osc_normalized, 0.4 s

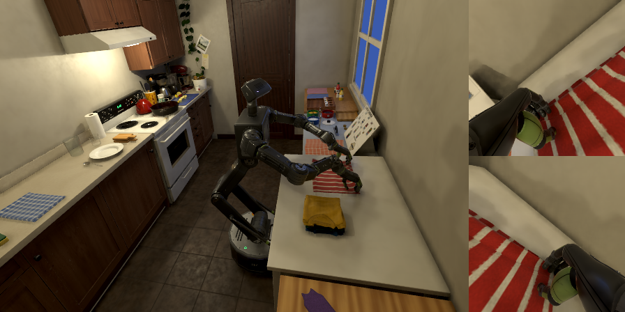R 606 -132 837, 9 0 -100, 100 1 9, 28, tips 15 25 123, 21 68 125, 4 69 125, -12 69 122, -28 71 109. L 593 142 837, 9 0 -100, -100 -1 -9, 27, tips 15 -26 124, 21 -67 125, 4 -68 126, -12 -68 122, -27 -70 109. Base. Camera 335 -1423 1795, -27 83 -49, 96 25 -11

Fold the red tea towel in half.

[0.029, -0.001, -0.001, 0.001, 0.033, -0.010, 0.01, 0.003, -0.053, 0.002, 0.000, 0.032, 0.000, 0.000, 0.026, 0.000, 0.000, 0.034, 0.000, 0.000, 0.031, 0.000, 0.034, -0.001, 0.002, 0.000, 0.031, -0.001, -0.01, 0.007, 0.052, 0.001, 0.006, -0.048, -0.001, 0.000, -0.043, -0.005, 0.000, -0.032, 0.000, 0.000, -0.033, 0.000, 0.000, 0.000, 0.000]
